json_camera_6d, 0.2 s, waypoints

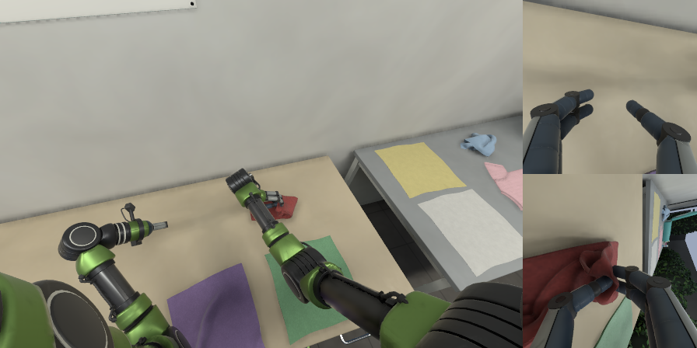R 70 122 881, 82 23 53, 55 -59 -59, 0, tips 0 -5 140, 12 10 145, -12 10 145. L -370 189 741, 0 19 98, 97 -25 5, 45, tips 0 32 146, 12 -31 147, -12 -31 146. Base. Head 0 52. Camera 1598, 0 -62 -78
{"right": {"position": [0.070, 0.122, 0.881], "rotation": [-0.174, -0.774, 0.609, 0.552, -0.589, -0.590], "gripper": 0.000, "thumb": [0.000, -0.005, 0.140], "index": [0.012, 0.010, 0.145], "middle": [-0.012, 0.010, 0.145]}, "left": {"position": [-0.370, 0.189, 0.741], "rotation": [-0.254, -0.949, 0.187, 0.967, -0.249, 0.047], "gripper": 0.045, "thumb": [0.000, 0.032, 0.146], "index": [0.012, -0.031, 0.147], "middle": [-0.012, -0.031, 0.146]}, "base": [0.000, 0.000, 0.000], "head": [0.001, 0.900]}

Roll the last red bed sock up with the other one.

{"right": {"position": [0.064, 0.126, 0.885], "rotation": [-0.202, -0.772, 0.603, 0.503, -0.610, -0.612], "gripper": 0.000, "thumb": [0.000, 0.012, 0.130], "index": [0.012, -0.008, 0.135], "middle": [-0.012, -0.009, 0.136]}, "left": {"position": [-0.370, 0.189, 0.741], "rotation": [-0.254, -0.949, 0.187, 0.967, -0.249, 0.046], "gripper": 0.045, "thumb": [0.000, 0.031, 0.146], "index": [0.012, -0.030, 0.147], "middle": [-0.012, -0.030, 0.146]}, "base": [0.000, 0.000, 0.000], "head": [0.004, 0.901]}
